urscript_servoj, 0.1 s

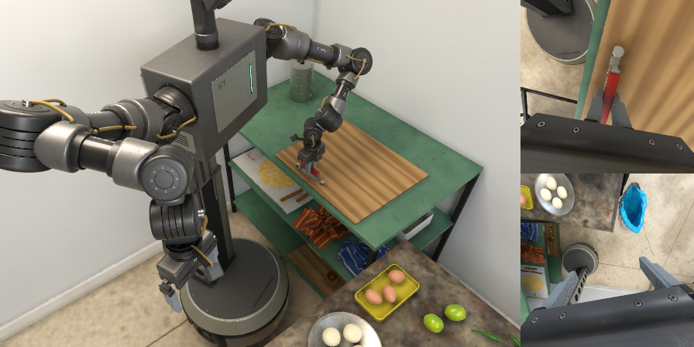R joints -10 123 9 117 -71 27 128, 372 -516 464, 0 0 -100, 0 -100 0, 110. L joints 61 46 -123 123 -49 -45 137, 252 300 45, 0 0 -100, 32 95 0, 15. Torso joints 925. Base. Camera 722 -780 1163, -40 60 -70, 85 52 -4
servoj([-0.1832, 2.1547, 0.1656, 2.0460, -1.2410, 0.4798, 2.2312]) # right
rq_move(0) # right
servoj([1.0630, 0.8077, -2.1550, 2.1439, -0.8523, -0.7840, 2.3917]) # left
rq_move(220) # left
set_torso([0.925])
set_base([0.000, 0.000, 0.0000])

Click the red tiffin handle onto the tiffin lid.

servoj([1.0840, 0.8143, -2.1566, 2.1770, -0.8833, -0.7857, 2.4261]) # left
rq_move(255) # left
set_base([0.000, 0.000, -0.0003])
